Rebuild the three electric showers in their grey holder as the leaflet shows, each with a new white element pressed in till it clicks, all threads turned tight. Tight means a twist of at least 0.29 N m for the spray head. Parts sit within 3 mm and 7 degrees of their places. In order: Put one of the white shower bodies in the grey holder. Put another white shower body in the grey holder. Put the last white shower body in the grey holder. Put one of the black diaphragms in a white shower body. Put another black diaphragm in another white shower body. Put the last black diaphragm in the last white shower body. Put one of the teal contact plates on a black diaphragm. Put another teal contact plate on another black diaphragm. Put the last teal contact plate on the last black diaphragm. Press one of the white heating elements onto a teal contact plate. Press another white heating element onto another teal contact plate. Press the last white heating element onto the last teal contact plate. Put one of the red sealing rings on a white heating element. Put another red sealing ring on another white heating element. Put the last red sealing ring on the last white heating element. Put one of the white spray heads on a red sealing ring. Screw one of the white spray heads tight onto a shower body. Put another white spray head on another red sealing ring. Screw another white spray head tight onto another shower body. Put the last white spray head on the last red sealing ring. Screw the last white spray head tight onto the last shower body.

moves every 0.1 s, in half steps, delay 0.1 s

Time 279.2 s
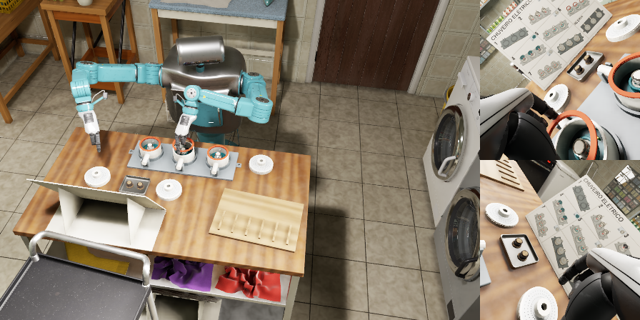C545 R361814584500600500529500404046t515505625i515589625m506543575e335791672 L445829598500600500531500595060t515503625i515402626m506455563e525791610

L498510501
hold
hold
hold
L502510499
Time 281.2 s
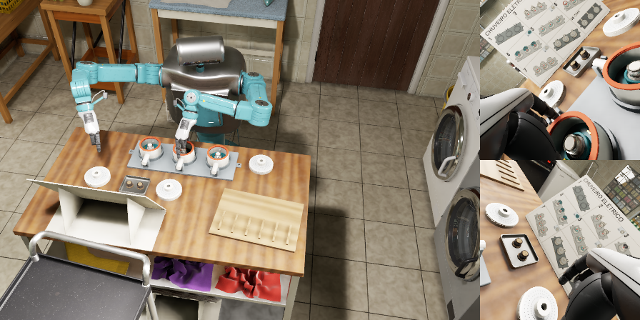C545 R361814584500600500529500404046t515505625i515589625m506543575e335791672 L445834599500600500531500595065t515507624i515400625m506455563e525794609

L500486500i500496499m500502507
L500472500m500501508
L500466500m500500506
L500470500
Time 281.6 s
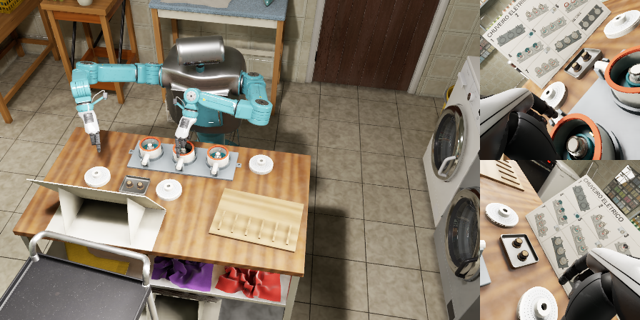C545 R361814584500600500529500404046t515505625i515589625m506543575e335791672 L445830599500600500531500595071t515512623i515395624m506457571e524791610

L500482500m500500502
Lm500500501
Lm500500501
hold
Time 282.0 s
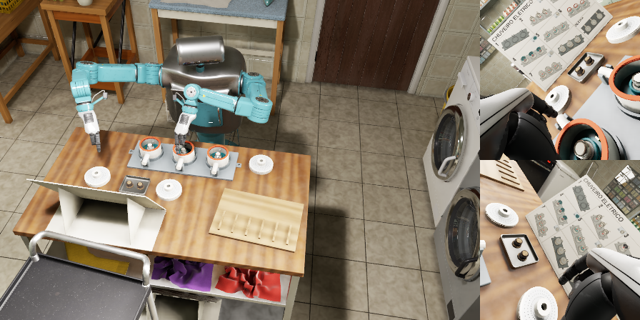C545 R361814584500600500529500404046t515505625i515589625m506543575e335791672 L445827599500600500531500595071t515512623i515395624m506457574e524790610

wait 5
Li501499500m500500504
Li503499500m499498520
Li505499500m498478542
Li505500500m498445545
Lm499446531
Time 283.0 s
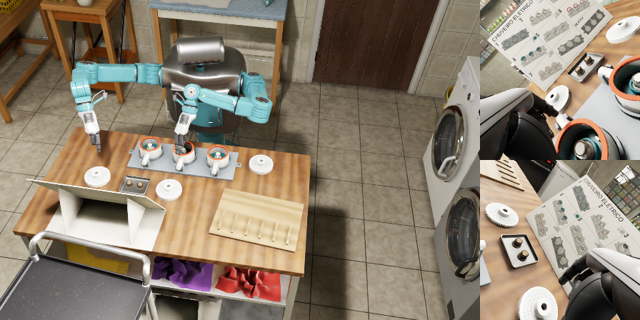C545 R361814584500600500529500404046t515505625i515589625m506543575e335791672 L445827599500600500531500595075t515512623i519395624m505449605e524790610

Lm500457511
Lm500480501
hold
hold
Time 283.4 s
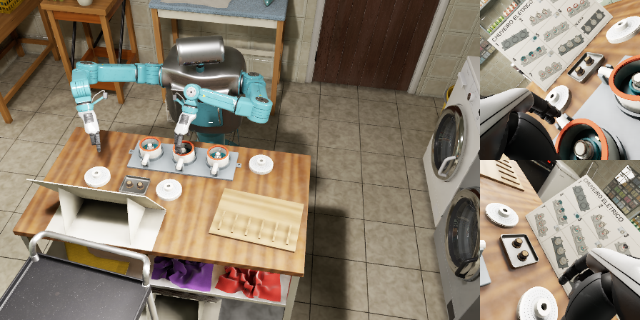C545 R361814584500600500529500404046t515505625i515589625m506543575e335791672 L445827599500600500531500595096t515512623i521399626m504396626e524790610

hold
hold
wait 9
L496500481t500492502i500499500m500502500
L489500456t500487502i500505500m500508500
